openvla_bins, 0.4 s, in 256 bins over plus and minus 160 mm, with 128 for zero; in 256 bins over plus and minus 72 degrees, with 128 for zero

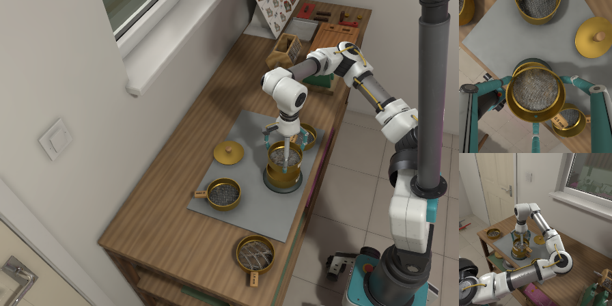R 195 11 1318, 5 63 77, 10 -77 63, 114, tips 0 -62 199, 54 32 199, -56 33 199. Camera 1156, -6 -64 -77

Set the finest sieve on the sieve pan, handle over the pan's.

129 135 134 128 128 128 145 128 128 128 128 128 128 128 128 128
